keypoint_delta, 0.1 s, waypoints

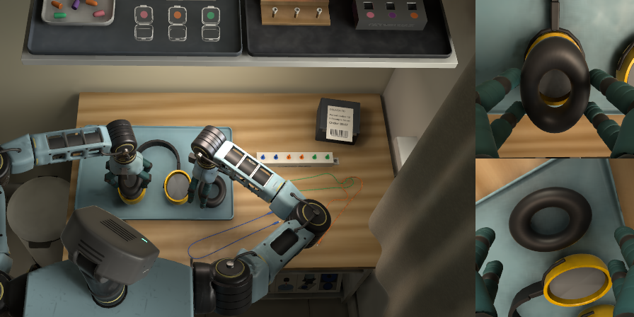R 7 1517 741, -1 100 0, -41 0 -91, 110, tips 19 -63 131, 19 63 131, -19 64 131, -19 -63 131. L -201 1498 738, 1 100 0, 100 -1 2, 59, tips 19 38 131, 19 -37 131, -19 -37 131, -19 37 131. Base. Camera 2345, 5 88 47, 100 -6 0

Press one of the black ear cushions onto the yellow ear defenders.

R517515500463500505536500493t500500500i500500499m500500500r500500500 L500500501485500499514499499t500497500i500507499m500508500r500491500
